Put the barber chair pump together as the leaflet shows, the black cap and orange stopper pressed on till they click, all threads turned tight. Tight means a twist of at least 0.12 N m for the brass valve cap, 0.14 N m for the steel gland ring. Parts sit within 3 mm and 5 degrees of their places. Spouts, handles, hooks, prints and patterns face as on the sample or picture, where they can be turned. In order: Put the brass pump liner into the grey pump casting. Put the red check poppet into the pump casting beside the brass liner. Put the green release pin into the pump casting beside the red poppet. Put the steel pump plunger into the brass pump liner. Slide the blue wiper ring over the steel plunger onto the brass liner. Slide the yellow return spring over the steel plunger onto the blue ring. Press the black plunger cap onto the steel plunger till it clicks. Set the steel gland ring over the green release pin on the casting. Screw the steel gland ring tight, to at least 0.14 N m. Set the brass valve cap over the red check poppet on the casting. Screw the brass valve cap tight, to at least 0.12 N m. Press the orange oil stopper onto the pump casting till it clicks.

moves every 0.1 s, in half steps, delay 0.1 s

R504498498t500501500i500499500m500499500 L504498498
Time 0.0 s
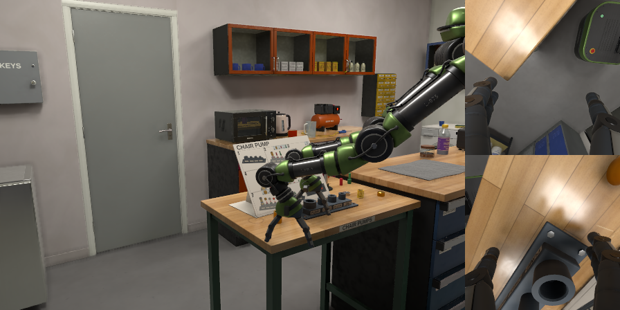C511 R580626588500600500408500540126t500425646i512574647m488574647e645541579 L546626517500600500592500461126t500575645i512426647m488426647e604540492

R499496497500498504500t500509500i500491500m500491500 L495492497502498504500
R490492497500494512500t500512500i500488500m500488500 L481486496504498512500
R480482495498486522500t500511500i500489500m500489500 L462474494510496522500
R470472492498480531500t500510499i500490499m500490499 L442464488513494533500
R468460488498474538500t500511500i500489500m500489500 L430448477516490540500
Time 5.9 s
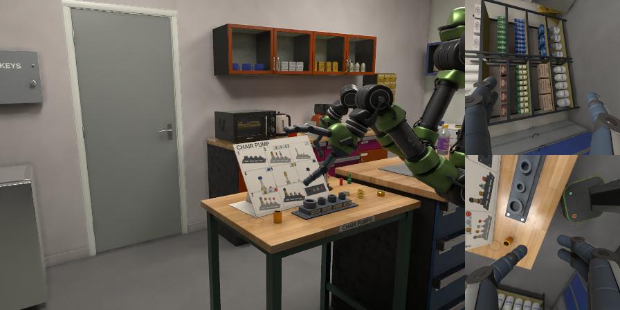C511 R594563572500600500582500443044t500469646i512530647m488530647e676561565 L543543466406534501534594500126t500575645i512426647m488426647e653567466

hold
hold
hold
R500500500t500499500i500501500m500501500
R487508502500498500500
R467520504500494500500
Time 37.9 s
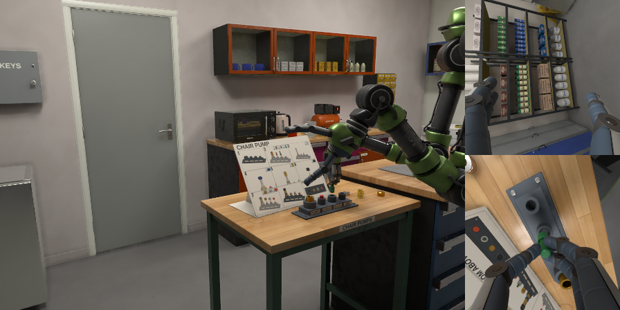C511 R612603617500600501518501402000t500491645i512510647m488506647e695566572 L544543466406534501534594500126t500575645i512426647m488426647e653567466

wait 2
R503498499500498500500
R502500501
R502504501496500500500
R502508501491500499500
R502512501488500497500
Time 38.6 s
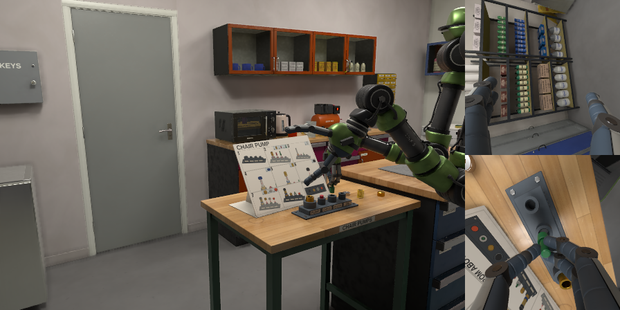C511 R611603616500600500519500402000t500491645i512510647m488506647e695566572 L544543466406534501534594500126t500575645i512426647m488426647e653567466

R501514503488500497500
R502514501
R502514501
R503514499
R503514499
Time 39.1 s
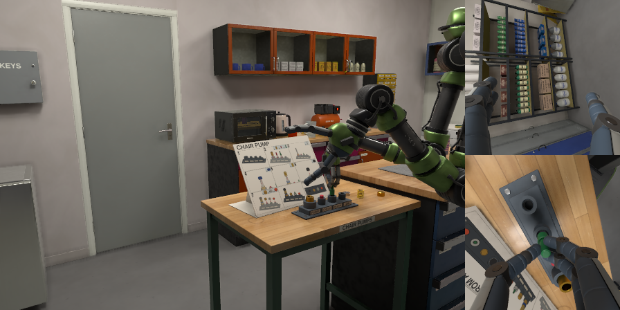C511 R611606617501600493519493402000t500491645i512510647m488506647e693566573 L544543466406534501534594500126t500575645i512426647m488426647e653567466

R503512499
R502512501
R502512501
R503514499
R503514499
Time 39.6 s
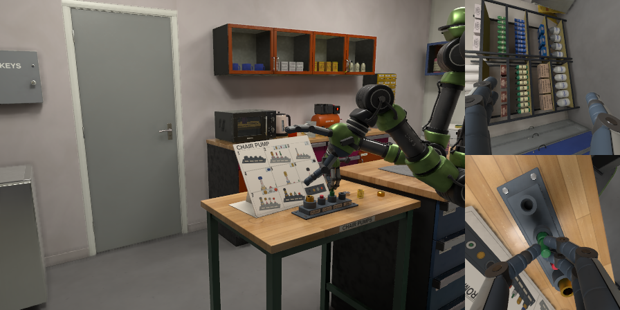C511 R611609617501600493519493402000t500491645i512510647m488506647e694566573 L544543466406534501534594500126t500575645i512426647m488426647e653567466

R503514499
R503514499
R503514499
R503514499
R503512499
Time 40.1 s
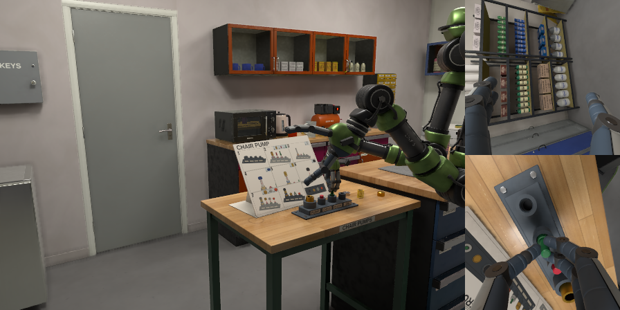C511 R611612617501600493519493402000t500491645i512510647m488506647e694566573 L544543466406534501534594500126t500575645i512426647m488426647e653567466

hold
R501504498
hold
hold
hold
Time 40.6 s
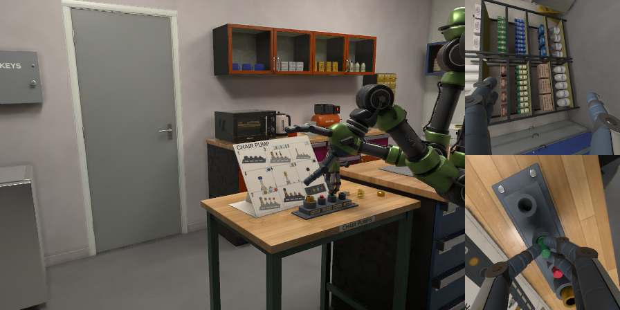C511 R611614616501600493519493402000t500491645i512510647m488506647e694566573 L544543466406534501534594500126t500575645i512426647m488426647e653567466

R502498501
hold
R503498502
R503500502
R503500502
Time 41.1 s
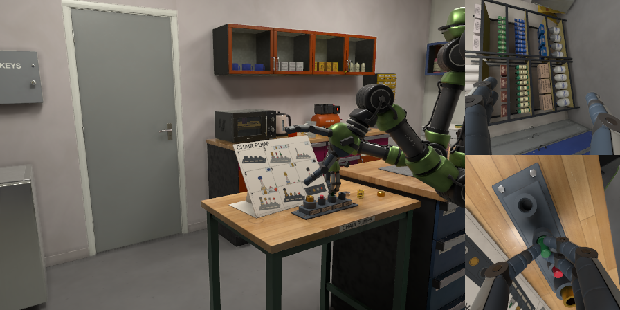C511 R611614617501600493519493402000t500491645i512510647m488506647e694566573 L544543466406534501534594500126t500575645i512426647m488426647e653567466

hold
hold
R502498501500502500500t500504498i500493497m500499499
Rt500501500i500498499m500499500
Rt500499500i500501500m500501500
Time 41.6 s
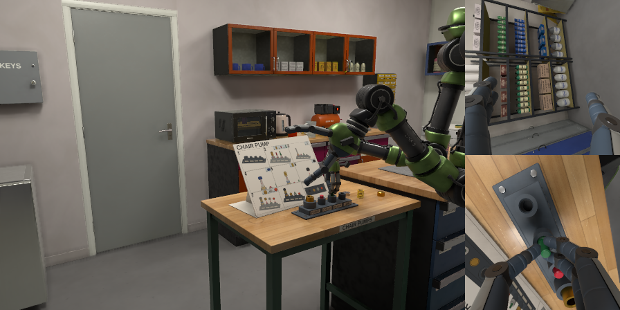C511 R611614617501600493518493402001t500490645i512510647m488506646e694566573 L544543466406534501534594500126t500575645i512426647m488426647e653567466

R503498499500502500500t500498500i500502500m500502500
R503498499t500497500i500503500m500504500
Rt500496500i500504500m500505500
Rt500492500i500509499m500513500
Ri500509499m500514500
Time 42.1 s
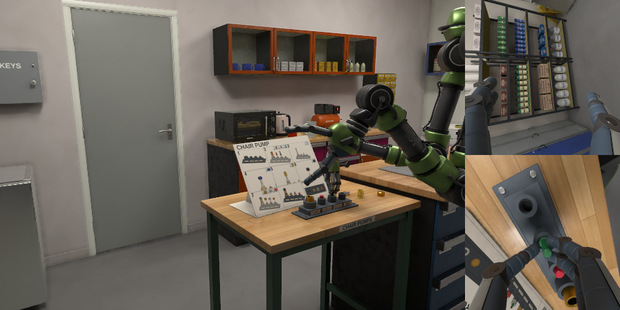C511 R611614617501600493517493402009t500486645i512515647m488510646e694566573 L544543466406534501534594500126t500575645i512426647m488426647e653567466

Ri500506499
Ri500501500m500503500
Rt500499500i500498500m500499500
hold
Rm500498500
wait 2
R501496498
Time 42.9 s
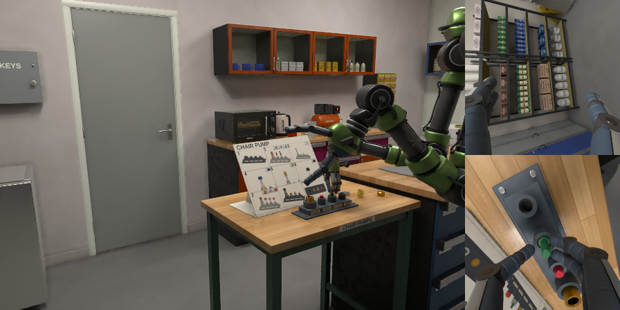C511 R611613617501600493517493402022t500480645i512519646m488519646e694566573 L544543466406534501534594500126t500575645i512426647m488426647e653567466

R501488498
R501472498
R503452502
R507430520502498501500
R511416544t500495500i500505500m500505500
R517422580503500499500
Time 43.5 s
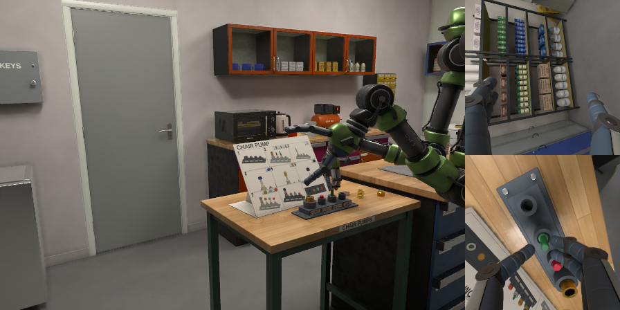C511 R612608617501600493517493402022t500480645i512519646m488519646e694566573 L544543466406534501534594500126t500575645i512426647m488426647e653567466

R523438609503502499500
R527458630504504500500
R530472641504504500500
R531482647504504500500
R530488648
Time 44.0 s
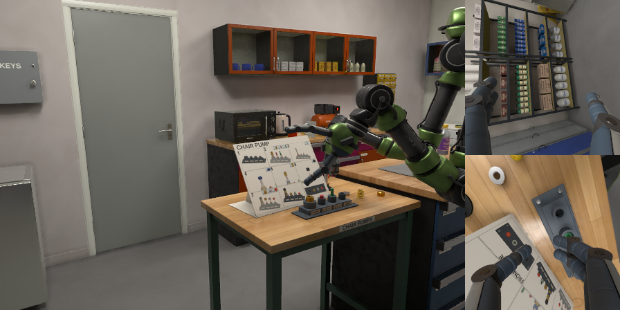C511 R615596637501600495517495401032t500475645i512524646m488524646e689564579 L544543466406534501534594500126t500575645i512426647m488426647e653567466

R530490648504502500500
R531492647504500500500
R531494647506498501500
R531496644
R529498638506496501500
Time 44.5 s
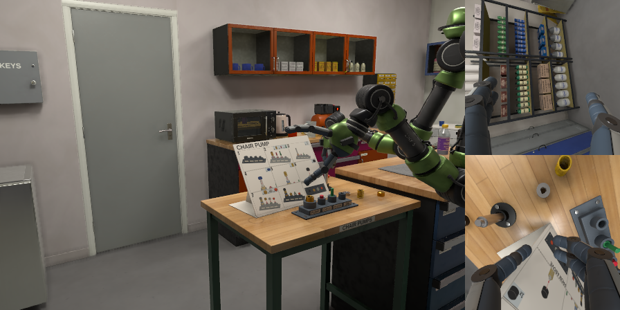C511 R620595665501600497516497401032t500475645i512524646m488524646e683560592 L544543466406534501534594500126t500575645i512426647m488426647e653567466

R528502629
R524506605504496500500
R518512578503496502500
R510510546
hold
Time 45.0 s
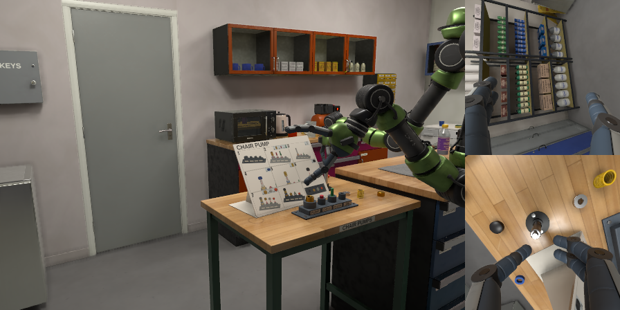C511 R625596689500600499518499402032t500475645i512524646m488524646e680555605 L544543466406534501534594500126t500575645i512426647m488426647e653567466

R503500507
hold
hold
hold
R502514497
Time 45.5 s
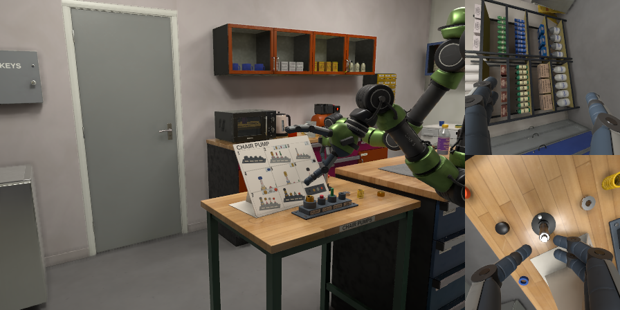C511 R626597692500600500519500402032t500475645i512524646m488524646e680554606 L544543466406534501534594500126t500575645i512426647m488426647e653567466

R502530497
R502554497
R502566497
R503564499
R501554498t500504500i500497500m500496500
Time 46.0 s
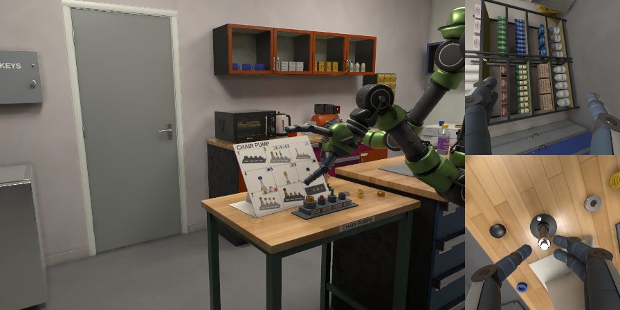C511 R626605692500600500519500402032t500475645i512524646m488524646e681554606 L544543466406534501534594500126t500575645i512426647m488426647e653567466

R501534498500502500500i500496500
Rt500504500m500496500
Rt500504500i500496500m500496500
Rt500504500i500496500m500496500
Rt500504500m500496500
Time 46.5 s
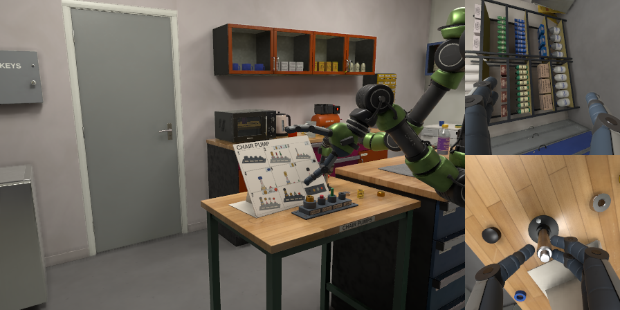C511 R626611692500600499518499402022t500480645i512520646m488519646e681555605 L544543466406534501534594500126t500575645i512426647m488426647e653567466

Rt500504500i500496500m500496500
Rt500504500i500496500m500496500
Rt500504500m500495500
R503498499t500503499i500498499m500498499
Rt500509496i500494497m500493497
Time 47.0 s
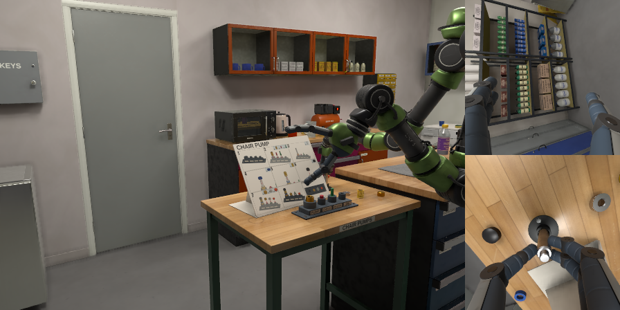C511 R626610692500600500518500402014t500484646i512516647m488515647e681555605 L544543466406534501534594500126t500575645i512426647m488426647e653567466

R503498499t500515493i500489496m500489495
Rt500515493i500488496m500488495
Rt500515493i500488496m500487495
hold
hold
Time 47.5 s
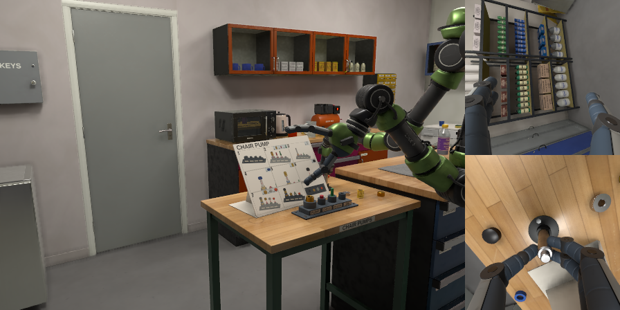C511 R626611692500600499518499402011t500486644i512515646m488514646e681555605 L544543466406534501534594500126t500575645i512426647m488426647e653567466

hold
hold
R501494498
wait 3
R501490498
R501484498
R502466497
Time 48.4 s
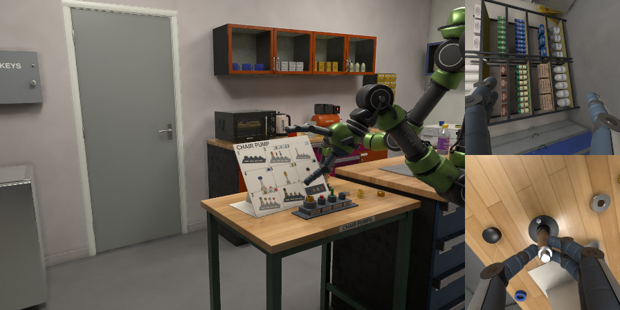C511 R626610692500600499518499402011t500486644i512515646m488514646e681555605 L544543466406534501534594500126t500575645i512426647m488426647e653567466

R500446496
R502414492502504501500
R499390486502508501500
R499376462502512501500
R498378436500514500500
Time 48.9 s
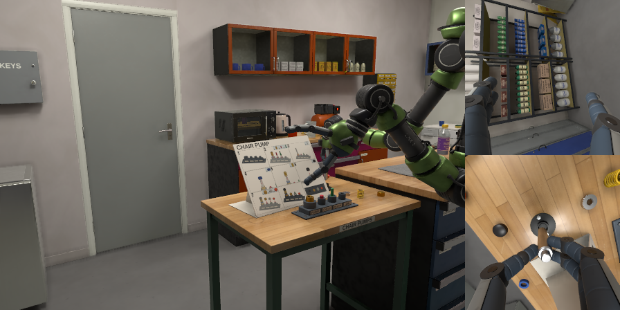C511 R626597691500600500516500401011t500487644i512515646m488514646e680555605 L544543466406534501534594500126t500575645i512426647m488426647e653567466

R496404402
R493436375498508499500
R484470355
R474490349
R459500350498498499500
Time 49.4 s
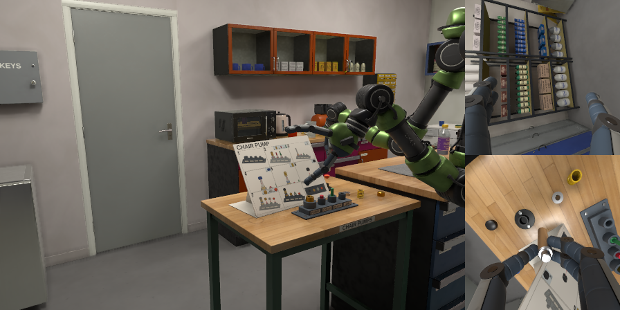C511 R624583672500600501510501400011t500487644i512515646m488514646e681558597 L544543466406534501534594500126t500575645i512426647m488426647e653567466

R447504354500494500500
R438506358500492500500
R430506363500490500500
R427506365498490499500
R421504367498488499500t500513495i500488495
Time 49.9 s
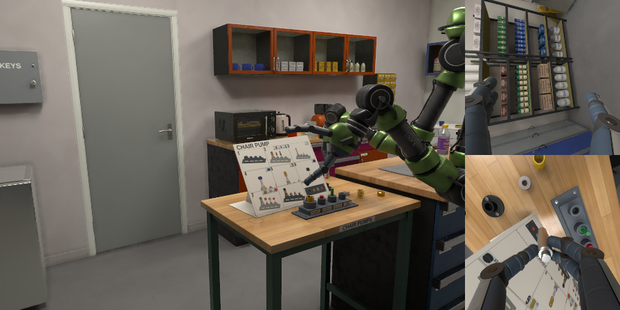C511 R613584644500600501514501401011t500487644i512515646m488514646e683562585 L544543466406534501534594500126t500575645i512426647m488426647e653567466

R417504369498488499500
R416504371500488500500
R415506373499490502500
R416506375499490502500
R418510379499490502500
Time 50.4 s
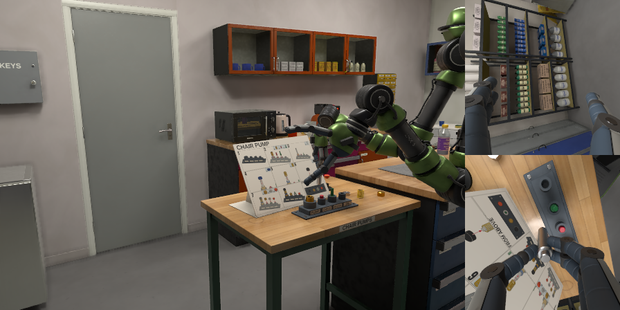C511 R596585620500600501521501402011t500486644i512515646m488514646e677561578 L544543466406534501534594500126t500575645i512426647m488426647e653567466

R425510388
R440516409500494500500
R457516432
R475514460
hold
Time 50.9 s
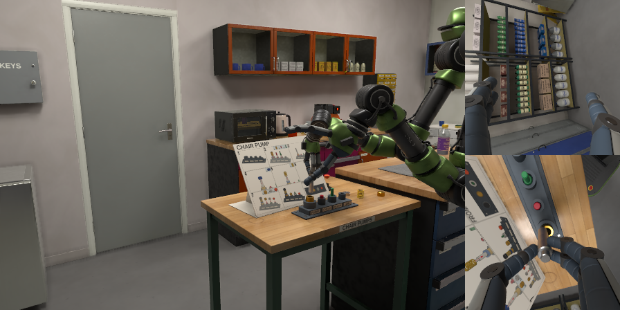C511 R583588601500600501525501403011t500486644i512515646m488514646e670559573 L544543466406534501534594500126t500575645i512426647m488426647e653567466

hold
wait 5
R503498502
hold
hold
R503500502497500501500
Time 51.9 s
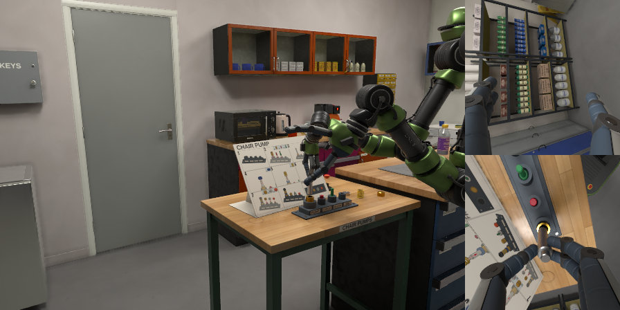C511 R582589599500600501525501403011t500486644i512515646m488514646e669558572 L544543466406534501534594500126t500575645i512426647m488426647e653567466

R503504502496500500500
R503508502494500499500
R503510502494500499500
R503512502
R503512502
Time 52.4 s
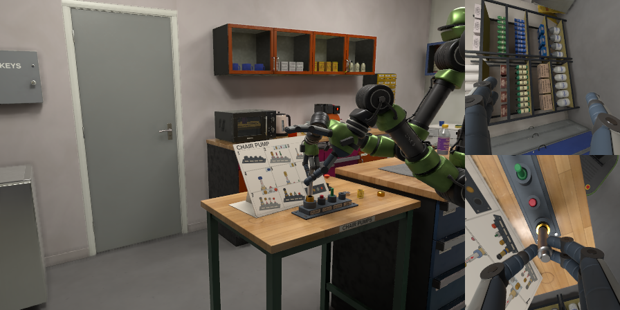C511 R582591600501600498525498403011t500486644i512515646m488514646e669558573 L544543466406534501534594500126t500575645i512426647m488426647e653567466

R503512502498500499500
R503512502
R503512499
R503512499
R503512499
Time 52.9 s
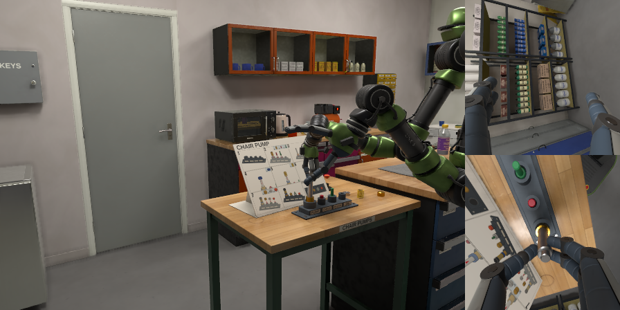C511 R582594600501600497525497403011t500486644i512515646m488514646e669559573 L544543466406534501534594500126t500575645i512426647m488426647e653567466

R503512499
R502512501
R502512501
R502512501
R504512500
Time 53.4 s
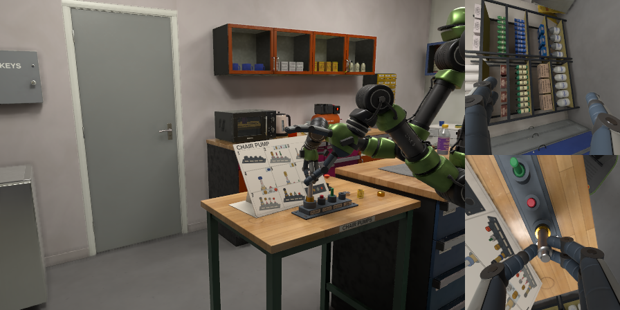C511 R582597600501600497526497403011t500486644i512515646m488514646e670559573 L544543466406534501534594500126t500575645i512426647m488426647e653567466

R504512500
R504512500
R503512499
R503512499
R502512501
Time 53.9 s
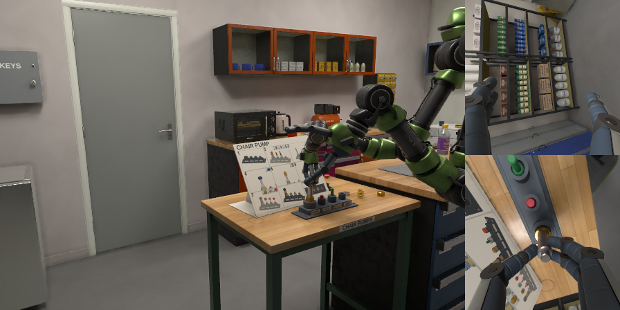C511 R582600600501600497525497403011t500486644i512515646m488514646e671559573 L544543466406534501534594500126t500575645i512426647m488426647e653567466

R502512501
R502512501
R503512499
R503512499
R503512499
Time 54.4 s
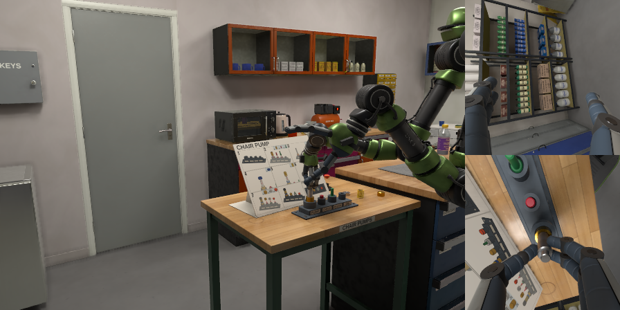C511 R582603600501600497525497403011t500486644i512515646m488514646e671559573 L544543466406534501534594500126t500575645i512426647m488426647e653567466

R503510499
hold
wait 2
Rt500510496i500491497m500490496
R503498502500502500500t500503499i500497499m500497499
Rt500499500i500501500m500501500
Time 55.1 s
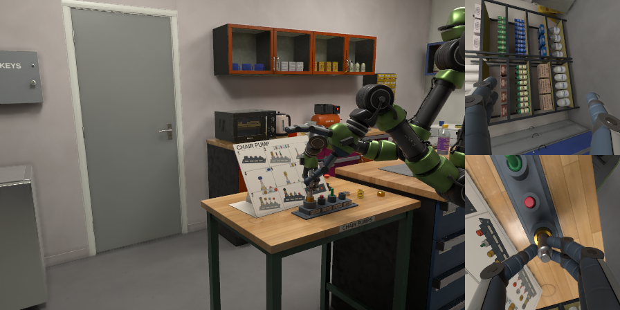C511 R582604600501600497525497403012t500486645i512515646m488514646e671559573 L544543466406534501534594500126t500575645i512426647m488426647e653567466

Rt500498500i500502500m500502500
Rt500497500i500503500m500503500
Rt500496500i500504500m500504500
Rt500493500i500507500m500507500
hold
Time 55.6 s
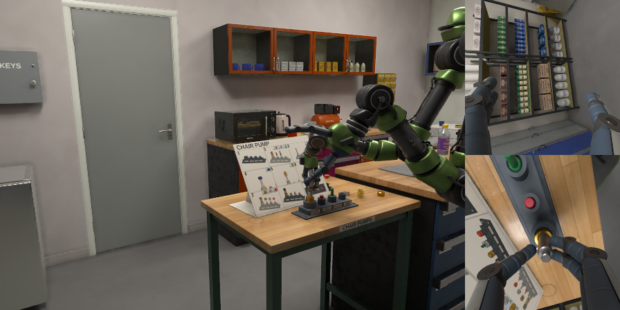C511 R582604600501600497525497403020t500482645i512519646m488518646e671559573 L544543466406534501534594500126t500575645i512426647m488426647e653567466

Ri500503500
R503496499t500498500
R503492499
R503480499
R503464499
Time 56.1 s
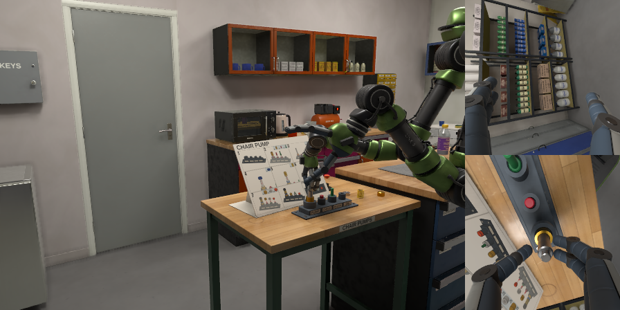C511 R583604600501600497525497403030t500476645i512523646m488523646e671559573 L544543466406534501534594500126t500575645i512426647m488426647e653567466

R511444504502500501500
R528428512t500498500i500502500m500501500
R555426526t500492500i500507500m500507500
R585438541502500501500
R606452552502502501500m500505500
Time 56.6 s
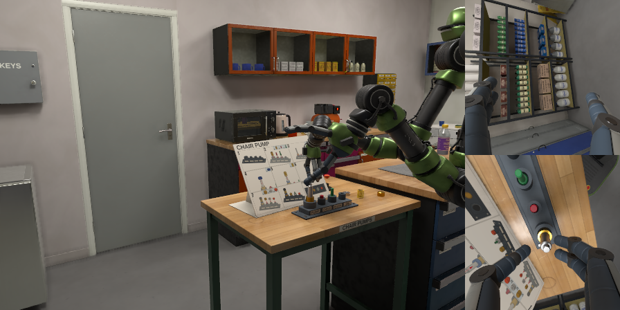C511 R587593602501600498525498403038t500472645i512527646m488527646e672560573 L544543466406534501534594500126t500575645i512426647m488426647e653567466

R621462558
R621470558503504499500
R616478555503506499500
R598490547503506499500
R576500536503506499500
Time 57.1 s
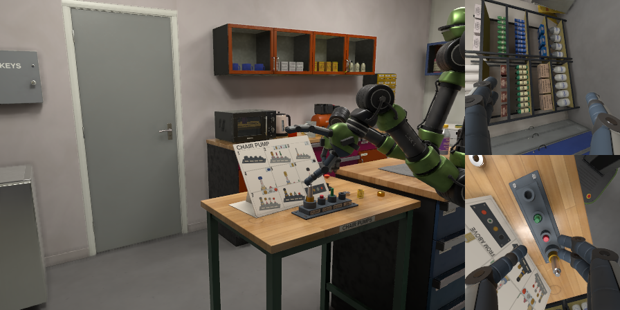C511 R608586613500600499522499403045t500468645i512530646m488530646e687565574 L544543466406534501534594500126t500575645i512426647m488426647e653567466

R551506524
hold
hold
hold
hold
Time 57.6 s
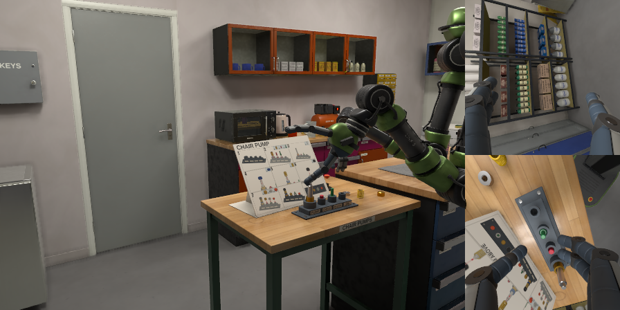C511 R616587617500600500520500402045t500468645i512530646m488530646e694566573 L544543466406534501534594500126t500575645i512426647m488426647e653567466

hold
B500504499
B500514498
B499527496
B499540494
B499551493
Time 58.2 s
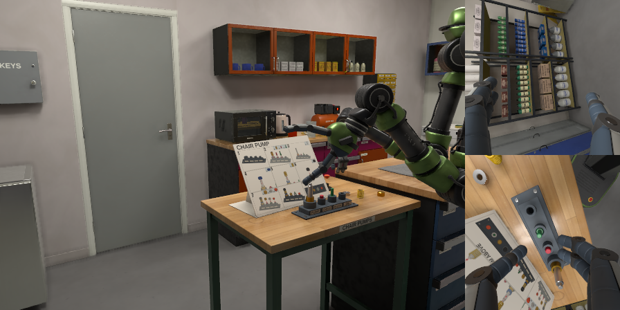C511 R615588613500600499520499402045t500468645i512530646m488530646e693566568 L542542463406534501534594499126t500575645i512426647m488426647e651567461

B499558492
B499561491
B499560491
B499555492
B499546493
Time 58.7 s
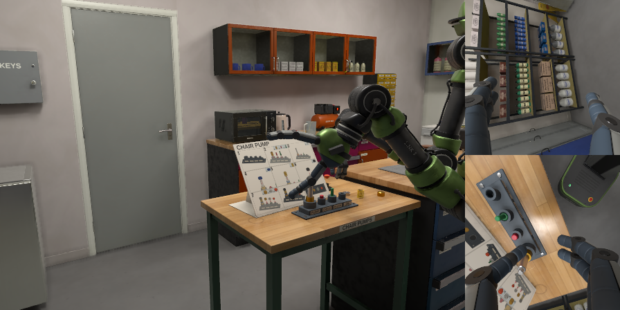C511 R606587585500600500517500401045t500468645i512530646m488530646e683566542 L528543437406534504534594499126t500575645i512426647m488426647e638567436

B499535495
B500523497
hold
B503504498
B506507497
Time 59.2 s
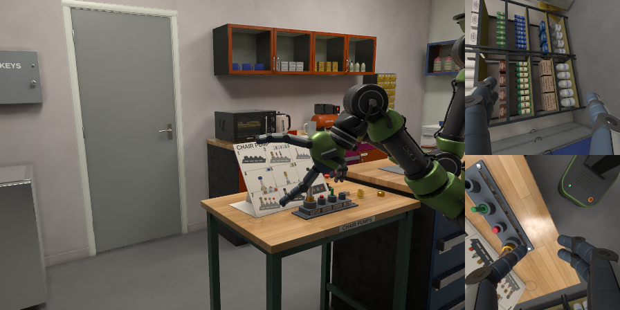C511 R602587574500600500515500401045t500468645i512530646m488530646e678566527 L522543428406534506534594499126t500575645i512426647m488426647e631567422

B512514495
B517520494
B522526492
B526531490
B530536489
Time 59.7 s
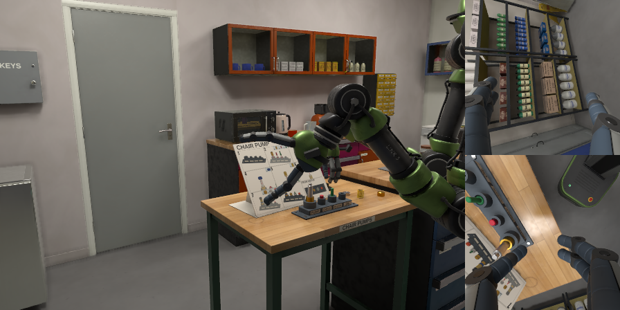C511 R594587573500600500513500401045t500468645i512530646m488530646e669566524 L511543428406534507534594498126t500575645i512426647m488426647e621567420

B534539487
B537543486
B541546484
B544550484
B546552483
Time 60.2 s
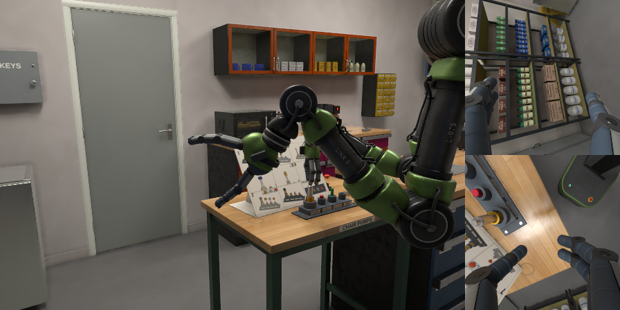C511 R573587567500600500508500400045t500468645i512530646m488530646e647566514 L483543426407534512534594496126t500575645i512426647m488426647e594567412

B547555482
B549556481
B550557481
B551557481
B551558481
